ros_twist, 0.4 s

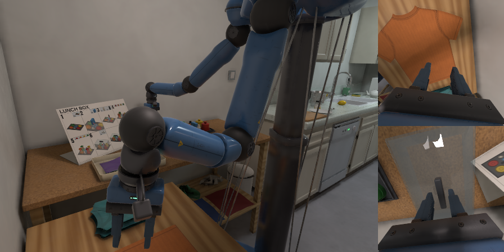R 549 -555 115, 0 0 -100, 83 56 0, 35. L 404 529 184, 12 1 -99, 99 10 12, 47. Base. Camera 300 868 516, 0 -96 -29, -100 0 2

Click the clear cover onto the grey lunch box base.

right_twist: {linear: {x: -0.003, y: 0.001, z: -0.036}, angular: {x: 0.00, y: 0.00, z: 0.00}}
right_gripper: {position: 0.028}
left_twist: {linear: {x: 0.000, y: 0.000, z: 0.000}, angular: {x: 0.00, y: 0.00, z: 0.00}}
left_gripper: {position: 0.047}
cmd_vel: {linear: {x: 0.000, y: 0.000}, angular: {z: 0.000}}
